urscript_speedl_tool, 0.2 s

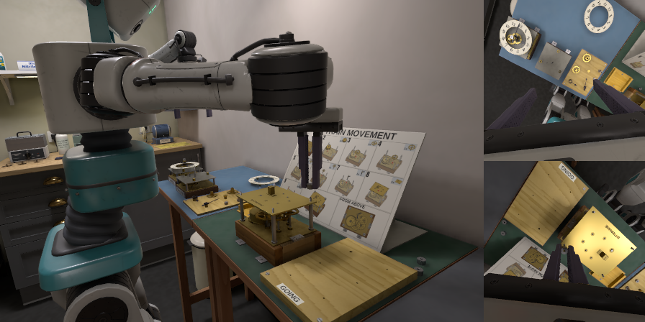R 144 194 615, -1 100 0, -87 -1 50, 14. L -185 40 1054, 0 100 0, 92 0 -40, 128. Base. Camera 357, -1 21 98, 100 7 0

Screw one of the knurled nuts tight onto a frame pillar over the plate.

speedl(in_tool([0.001, -0.001, 0.050, 0.00, 0.00, 0.00]), a=5) # right
rq_move(255) # right
speedl(in_tool([0.000, 0.000, 0.000, 0.00, 0.00, 0.00]), a=5) # left
rq_move(0) # left
set_base([0.000, 0.000, 0.00])
